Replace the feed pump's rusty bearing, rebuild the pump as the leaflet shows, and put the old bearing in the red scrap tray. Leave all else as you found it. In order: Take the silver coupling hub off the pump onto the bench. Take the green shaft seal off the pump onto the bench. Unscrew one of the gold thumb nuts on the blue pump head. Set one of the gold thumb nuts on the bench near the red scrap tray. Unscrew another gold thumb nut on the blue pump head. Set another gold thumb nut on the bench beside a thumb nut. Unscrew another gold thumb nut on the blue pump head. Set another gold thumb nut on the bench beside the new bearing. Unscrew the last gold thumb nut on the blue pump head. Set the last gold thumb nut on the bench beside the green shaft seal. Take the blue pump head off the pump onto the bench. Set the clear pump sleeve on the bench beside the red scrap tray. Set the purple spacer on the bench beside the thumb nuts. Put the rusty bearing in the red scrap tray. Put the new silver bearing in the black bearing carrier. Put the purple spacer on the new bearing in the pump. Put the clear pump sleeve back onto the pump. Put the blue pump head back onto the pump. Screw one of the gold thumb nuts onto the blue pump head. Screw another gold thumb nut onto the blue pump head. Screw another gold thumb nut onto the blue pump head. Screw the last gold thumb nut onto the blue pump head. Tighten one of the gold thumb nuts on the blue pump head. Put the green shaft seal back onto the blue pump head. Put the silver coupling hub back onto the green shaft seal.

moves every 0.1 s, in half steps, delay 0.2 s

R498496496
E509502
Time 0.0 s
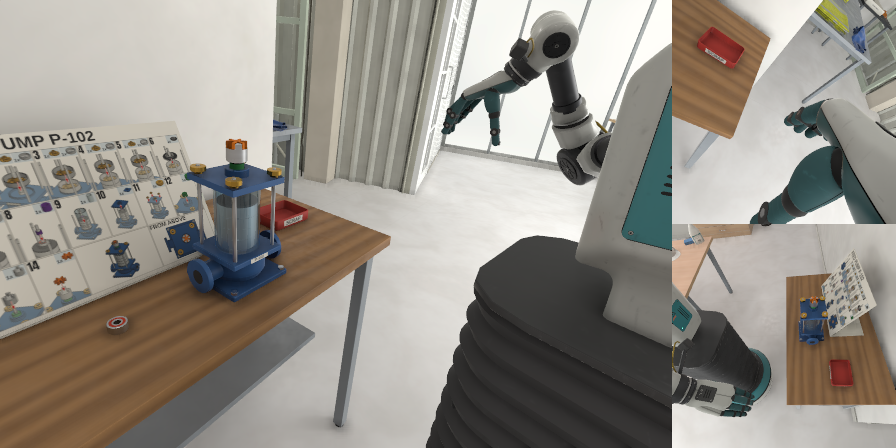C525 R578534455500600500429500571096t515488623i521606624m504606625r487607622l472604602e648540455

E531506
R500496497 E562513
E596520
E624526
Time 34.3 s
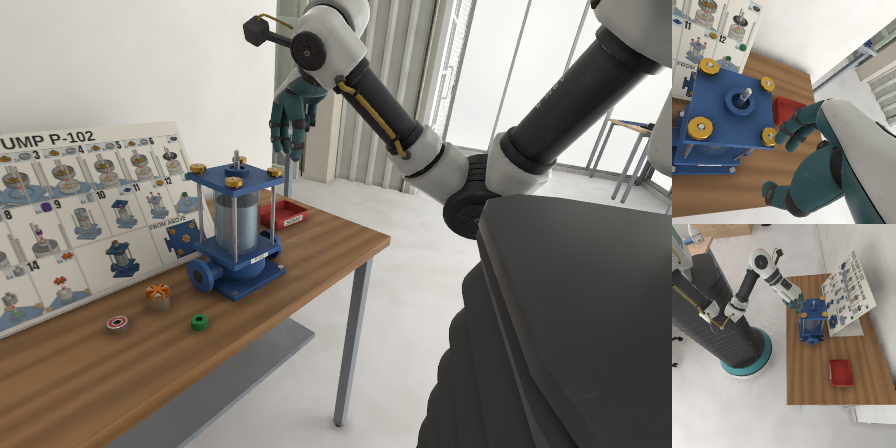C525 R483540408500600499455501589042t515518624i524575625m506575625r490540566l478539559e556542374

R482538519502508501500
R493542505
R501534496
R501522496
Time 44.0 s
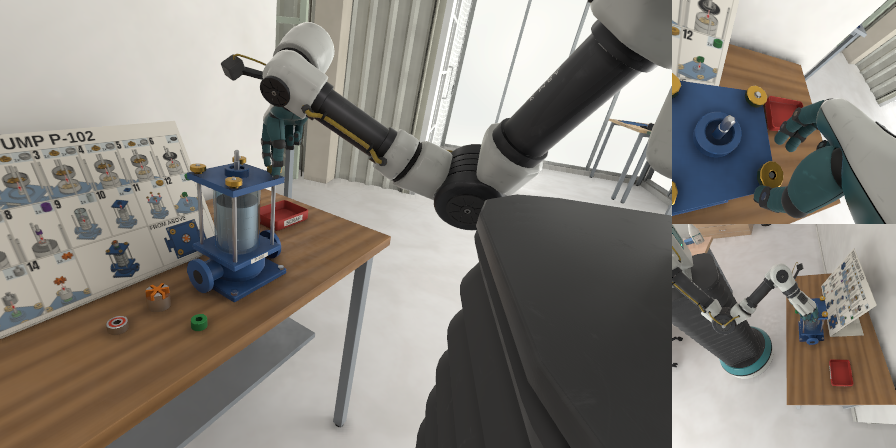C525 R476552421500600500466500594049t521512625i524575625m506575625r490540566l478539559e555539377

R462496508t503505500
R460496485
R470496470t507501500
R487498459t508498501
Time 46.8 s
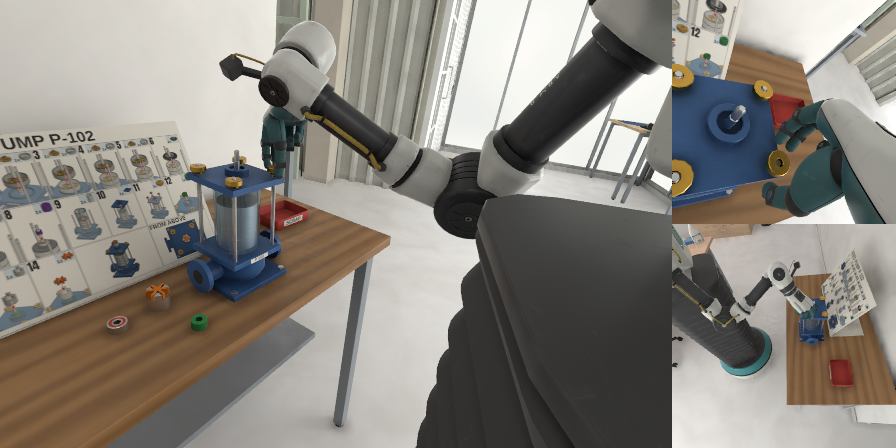C525 R477552418500600500466500594042t515518624i524575625m506575625r490540566l478539559e553542372

Rt500511500i500488500m500487500
Rt501500500i500495500m500494500
Rt501502499i499499499m500499499
Rt501509498i499498499m500498498r500501498l501500499
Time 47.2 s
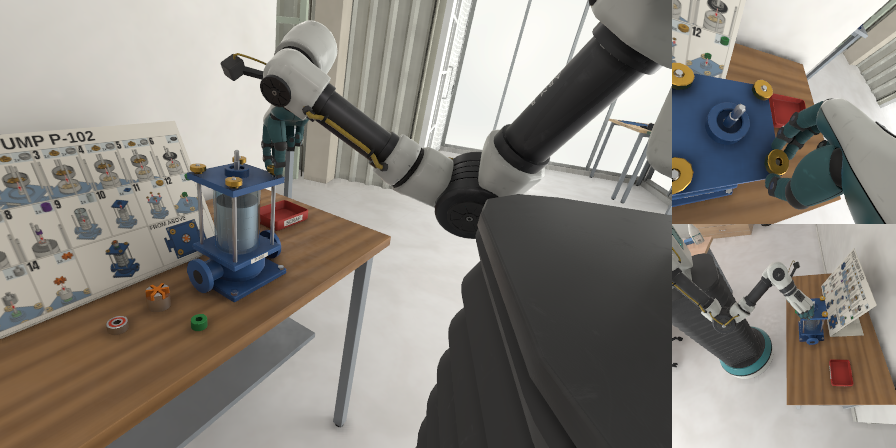C525 R477551417500600500465500594022t515527625i524565626m506564626r490540566l478539559e553542373

R500498497t501515496i499495498m500496497r500500497l501500497
R500498497500494500500t501515496i499493499m500494498r500500497
R500496500500458500500t501515496i499492498m500493498r500500497l501500497
R500496500500416500500r500500497
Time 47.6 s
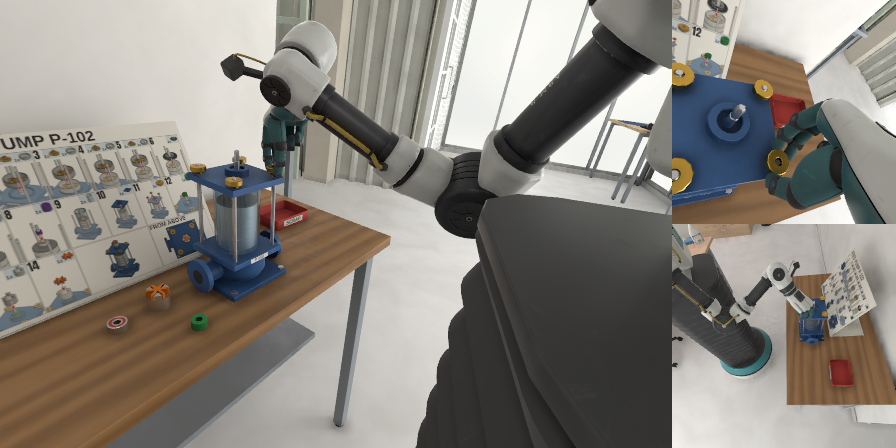C525 R477552417500600500465500594021t515528624i524565625m506563625r490540565l479539558e553542373

R501496498500394500500r500500497l500500498
R501494496500394500500t503515496r500500497l500500498
R501484496499428502500
R499470494499468502500t501514496m499494497r500501497l500501498
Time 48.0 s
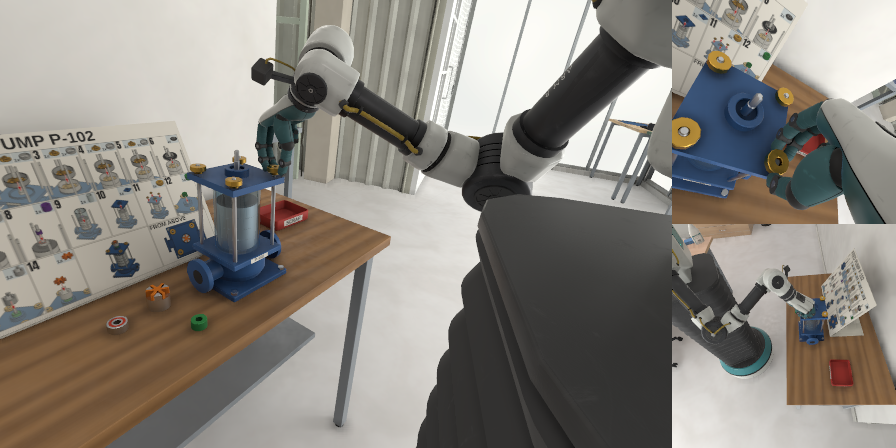C525 R477552418501600500426500568020t514529624i524564625m507562625r490540561l479539555e569534387

R498462499499494502500
R499460507499502502500
R503476528500506500500t501513496i498491497r500501499l500501499
R506498549500510500500
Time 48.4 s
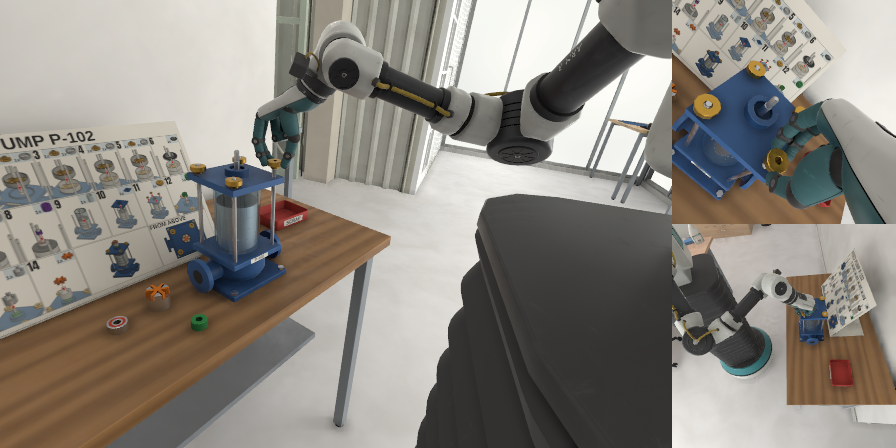C525 R477548418501600500409500541019t515530624i525566626m506562625r490541558l479540552e577520400

R512522570500516500500
R519540581500522500500i499492498m500495498r499501499l500501499
R525554586502526501500
R531560585502530501500
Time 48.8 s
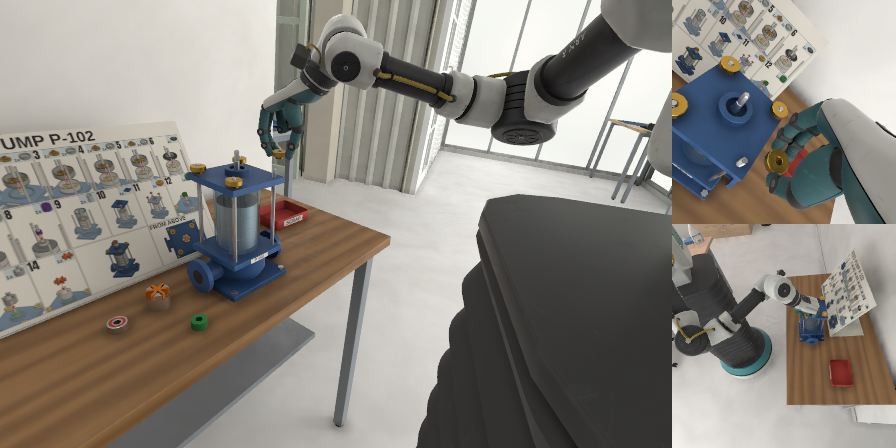C525 R479547427500600500412500547020t515529624i524565625m506562625r490541557l478541551e579513404

R537568585502534501500
R540572580500538500500
R543574574500538500500
R547578569501538498500
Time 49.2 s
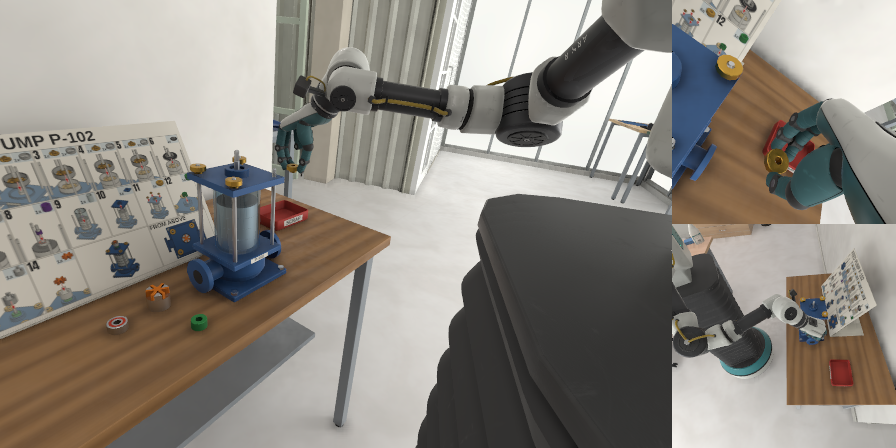C525 R485559445500600500423500564019t515529624i525565625m506562625r490542556l478542551e581515403

R550582565503536500500
R551584560503536500500
R549584553503532500500
R546586545500528500500
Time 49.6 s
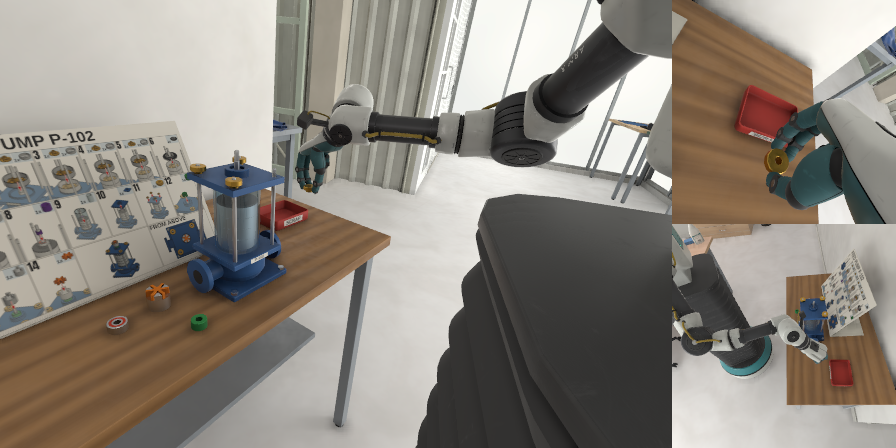C525 R494576460500600499442501582019t515529624i525565625m506562625r490542556l478542551e578522398

R539582535502524501500
R531574523503518500500
R517564511503512500500
R506554502
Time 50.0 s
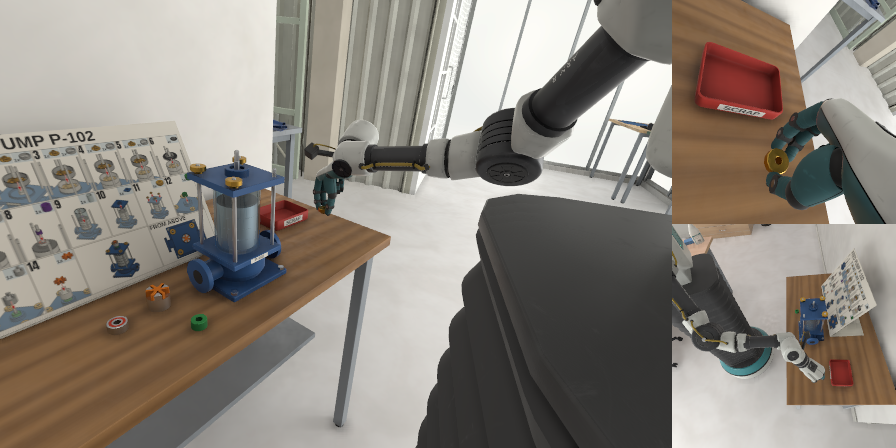C525 R504593470500600499460501592019t515529624i525565625m506562625r490542556l478542551e571528393

R500538497
R501524496
R501508496
hold
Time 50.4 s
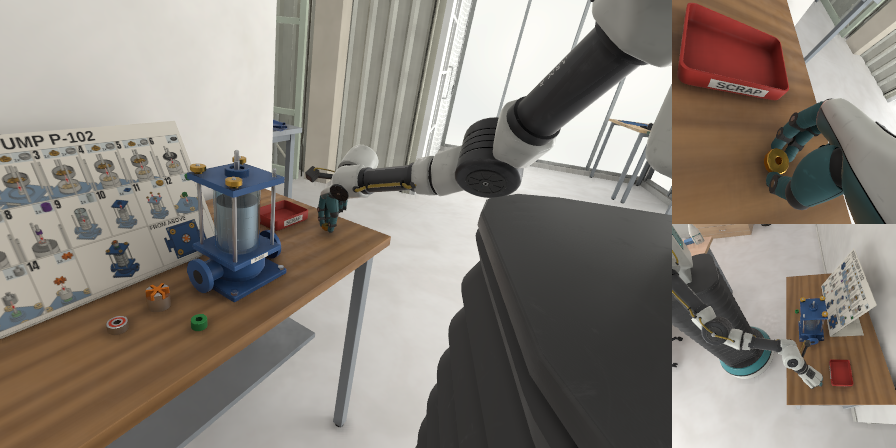C525 R506605472500600500465500594019t515529624i525565625m506562625r490542556l478542551e563532389

R501498496
hold
hold
Rt501507498i499495498m500497499
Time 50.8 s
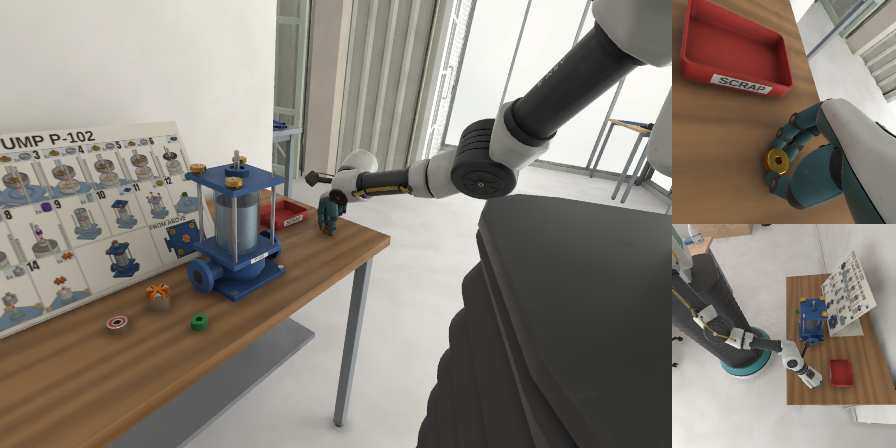C525 R506607472500600500465500594019t515529624i525565625m506562625r490542556l478542551e562532388

Rt500501500i500499500m500499500
Rt500498500i500502500m500502500
R500496497t500496500i500504500m500504500
R500486497t500491500i500509500m500511500r500499502l500499501
R500470497t500489500i499510500m500512500r500499504l500498504
R497450497500498500500t500493500i499505500m500508500l501497504
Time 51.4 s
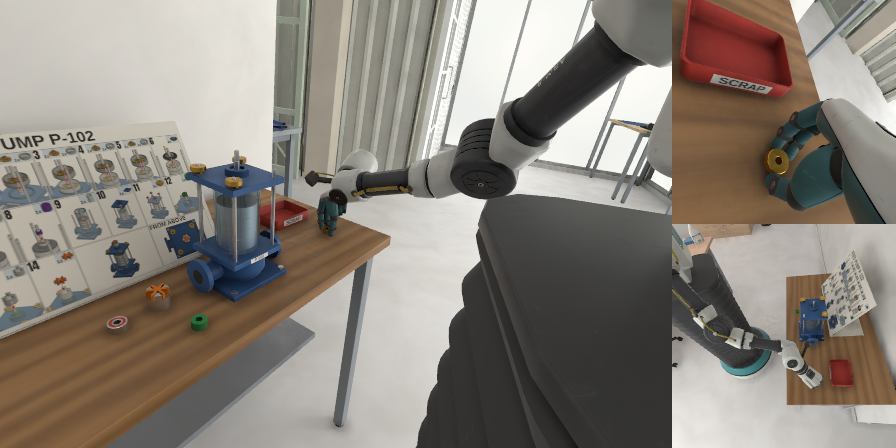C525 R506607472500600500465500594024t515527624i525567625m506564625r490542556l478542551e562532388

R492436494500494500500t500498500r500499506l501499505
R475420490500488500500
R458414481500482500500r500500504l500500503
R442410476500476500500r500500502
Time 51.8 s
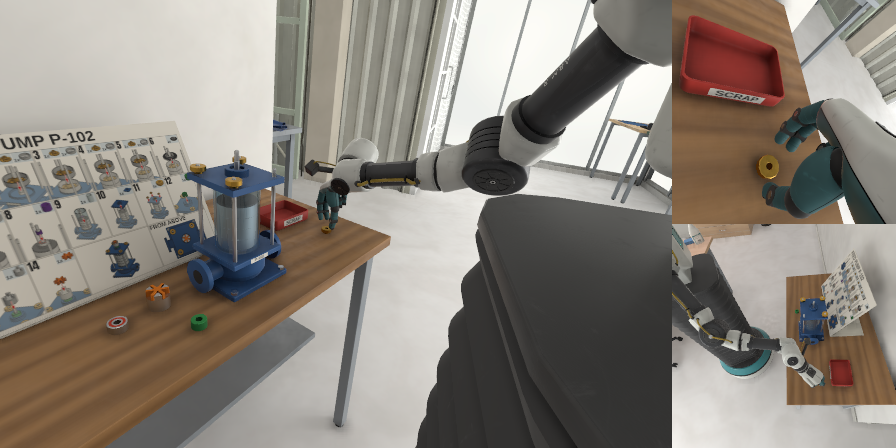C525 R505599472500600500463500593043t515518624i524576625m506575625r490541561l478539555e568530391

R436414468498472499500r500500502l500500502
R431416464498468499500l501500501
R429420457500466500500l501500501
R430422453500466500500
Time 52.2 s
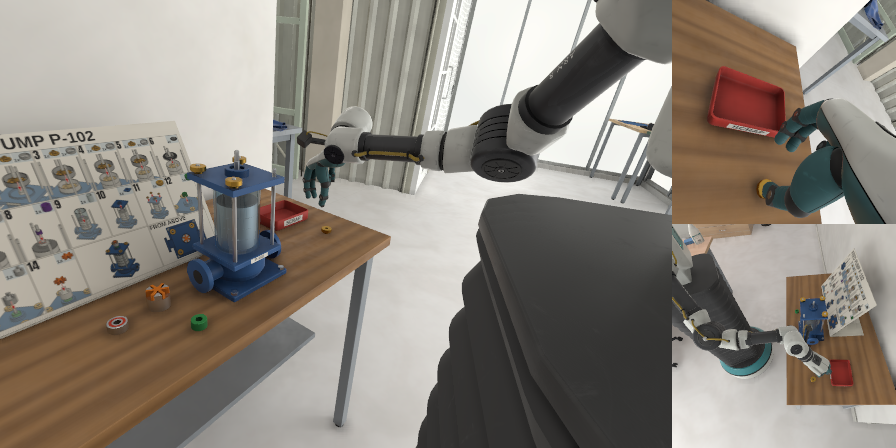C525 R497584469500600500452500588042t515518624i524575625m506576625r490540565l478539558e570526395

R431424448500464500500
R432426444499464502500
R435432441499466502500
R435434434500468500500
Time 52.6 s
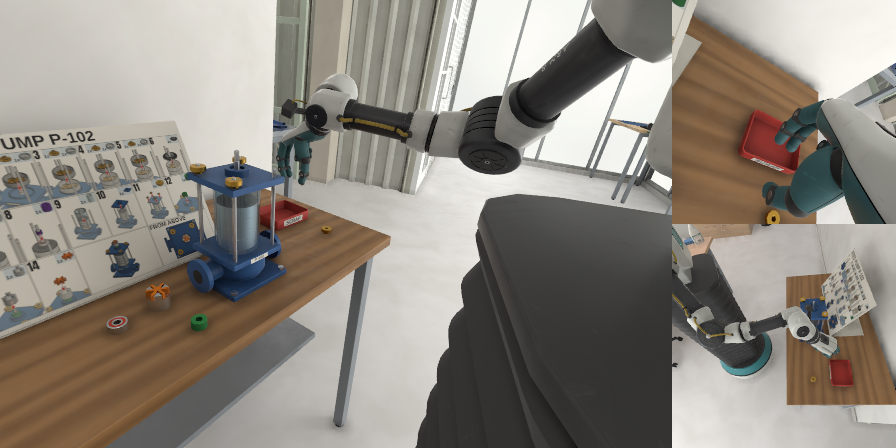C525 R481567459500600501430500572042t515518624i524575625m506576625r490540566l479539559e565524397

R439438432500470500500
R445444434500474500500
R454452439500478500500
R463462444500484500500
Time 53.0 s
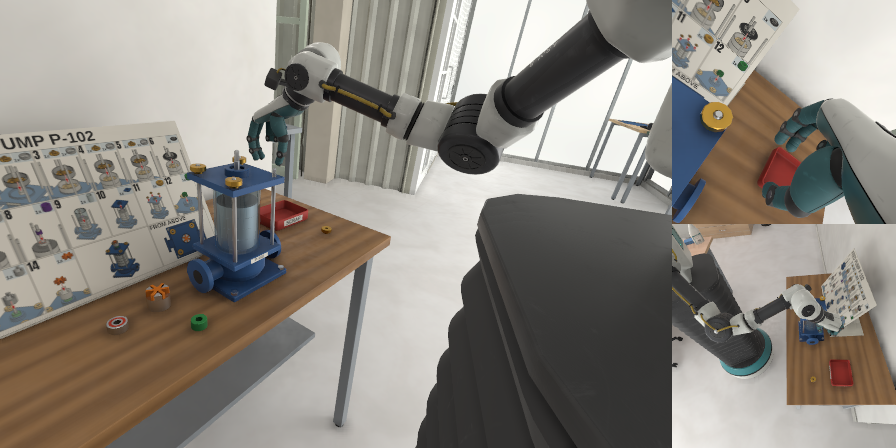C525 R467554446500600501416500554042t515518624i524575625m506576625r490540566l479539559e557524395

R471470450500488500500
R481484461500492500500
R489500470497494500500
R494518482
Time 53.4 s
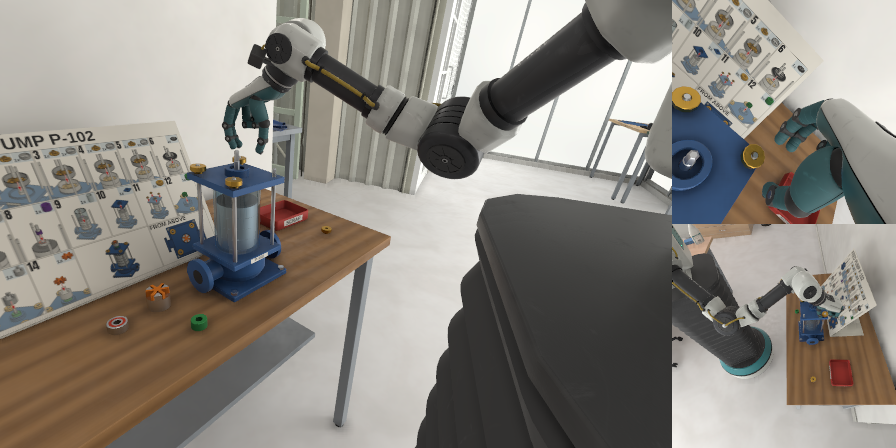C525 R460547436500600501410500544042t515518624i524575625m506576625r490540566l479539559e549526391

R499528492
R503528497
R501520498
R501508498
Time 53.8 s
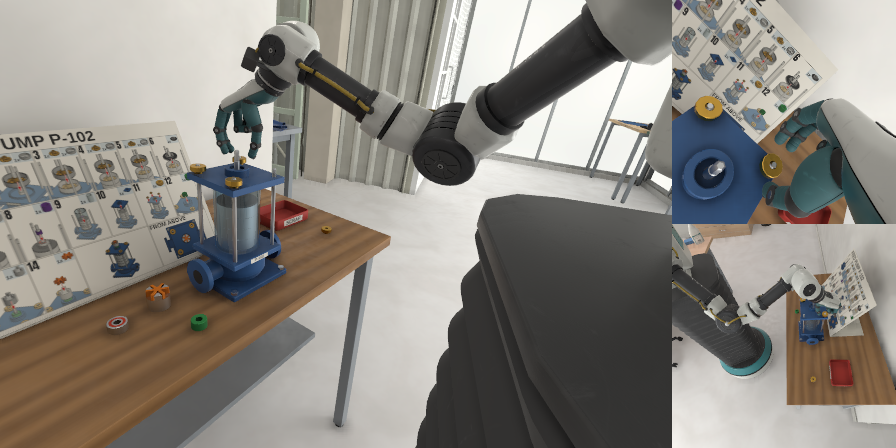C525 R457550431500600500408500540042t515518624i524575625m506576625r490540566l479539559e547528389

hold
R503496497
hold
hold
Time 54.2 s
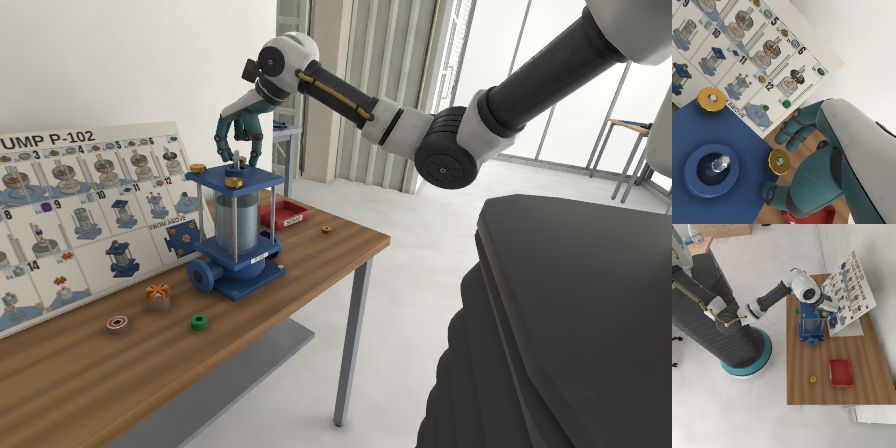C525 R458553432500600499409500540042t515518624i524575625m506576625r490540566l479539559e548529388

R487496503503500500500
R477496509
R477496522
R486496533
R481496533t499505500
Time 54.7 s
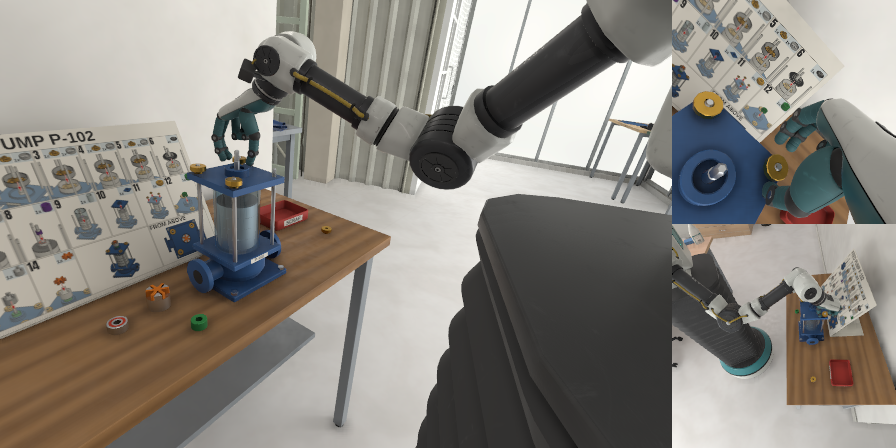C525 R455553433500600500409500540043t515518624i524575625m506576625r490540566l479539559e544528387

R470498524t499509500
R460496501t501509500
R462496480t502508499
R478494461t504505499
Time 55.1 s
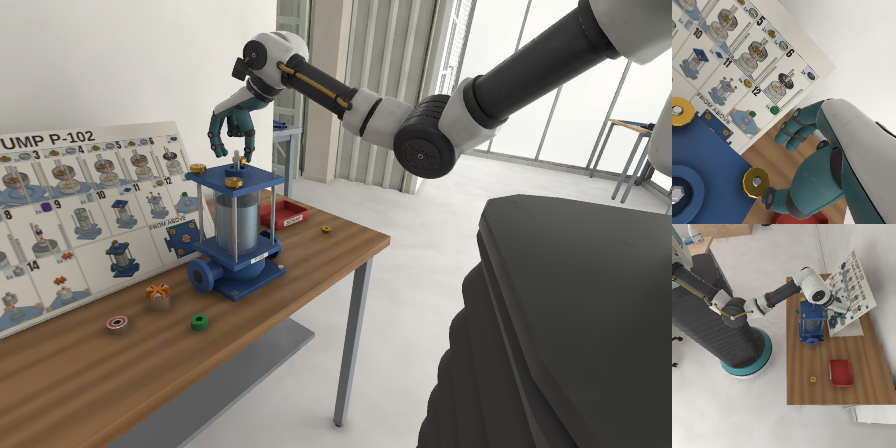C525 R451553439500600500409500540045t513515625i524575625m506576625r490540566l479539559e538525387

R494494451t509507500
R512492453t516508501
R527494460t520503501
R543502486t514494501
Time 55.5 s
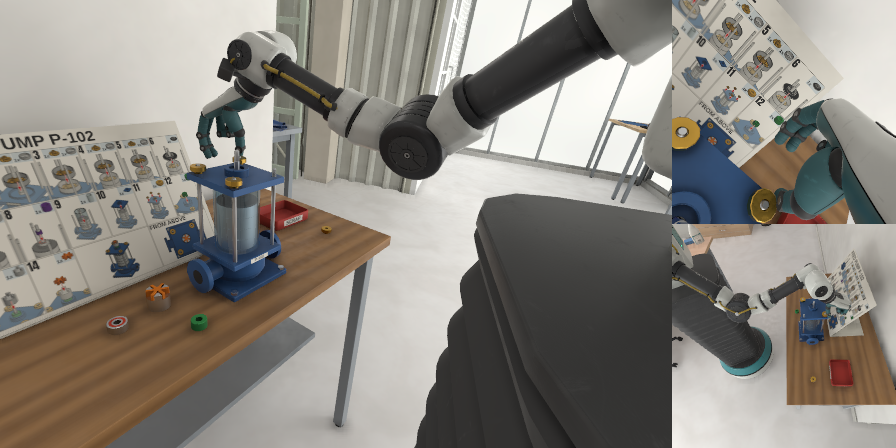C525 R447553436501600502408500540040t500521622i524575625m506576625r490540566l479539559e534526383

R543500514t506491501
R528498536t501492501
R508498543t497491502
R488498539t493494502
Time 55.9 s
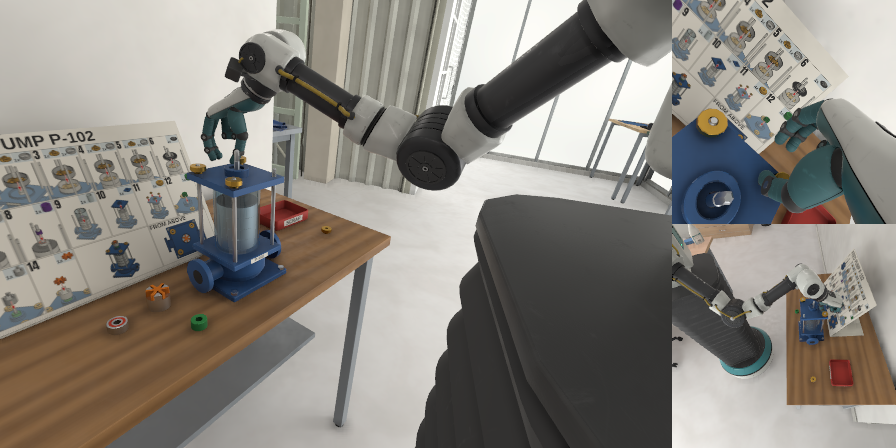C525 R452553431500600501408500540035t526525623i524575625m506576625r490540566l479539559e542529385

R472498531t489502501
R460496508t486512500
R459496487t487522500
R467496465t490528499
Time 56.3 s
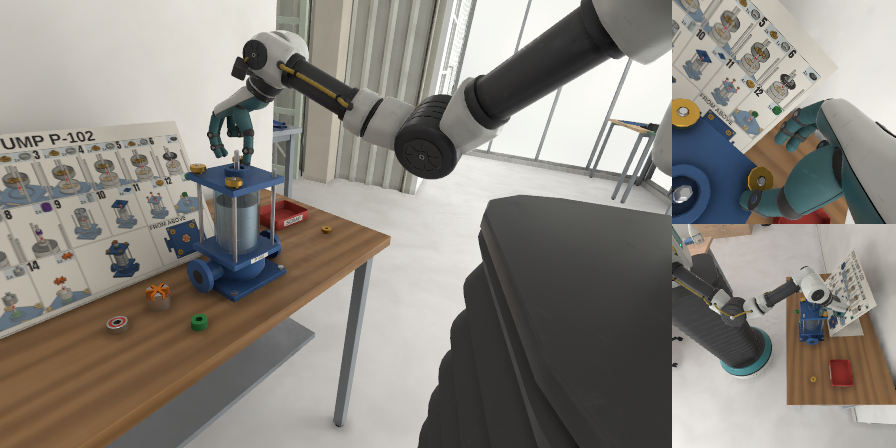C525 R452553438501600500409501541062t530499624i524575625m506576625r490540566l479539559e538525387

R482496452t501528499
R508496452t508518499
R531496466t509506500
R543494494t505499501
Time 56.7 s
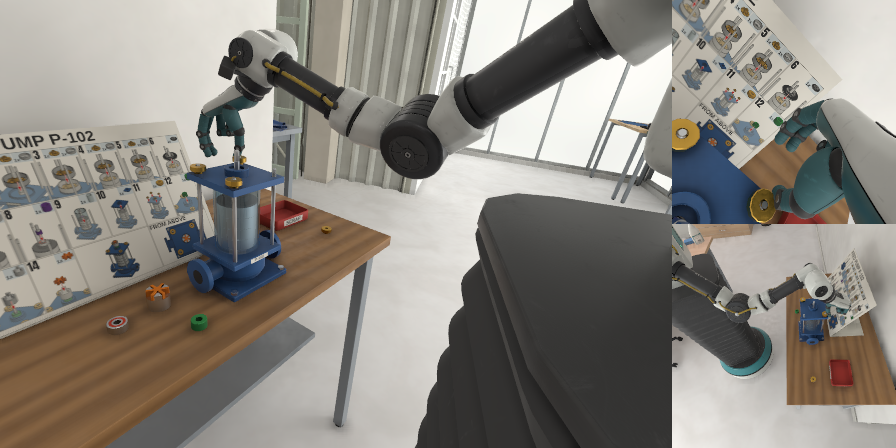C525 R447553435500600501408500540035t506525622i524575625m506576625r490540566l479539559e534526383

R543498517t503492502
R528500536t499486503
R513500544t492480504
R496500543t488475504
